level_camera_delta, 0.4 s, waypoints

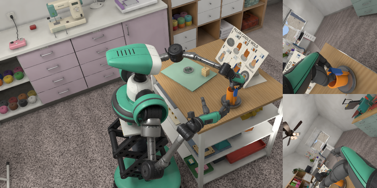R 228 914 900, 31 -8 95, 95 4 -30, 96, tips 15 -12 123, 21 106 124, 4 106 125, -13 107 122, -28 104 102. L 452 1198 1270, -4 98 21, -100 -3 -7, 7, tips 16 -29 124, 16 -57 126, 7 -45 62, -10 -43 56, -22 -42 51. Base. Camera 1369, -9 67 74, 99 14 0

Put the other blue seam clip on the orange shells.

R500500500 L500510500500500500493t502482495i503519493m500500500r500501501l500500500 B500500500
